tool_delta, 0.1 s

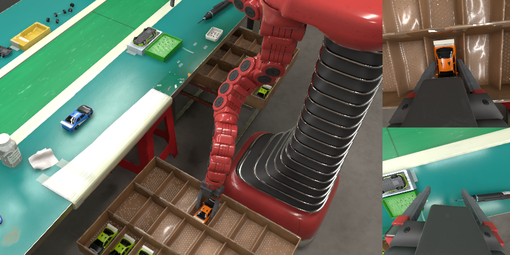R -16 1071 1696, -10 98 15, 76 -2 65, 80. L 101 1483 887, -16 96 -25, -84 0 55, 56. Camera 1945, 2 75 66, 100 -3 0

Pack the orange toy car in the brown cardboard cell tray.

R500500500 L501499494500500500511
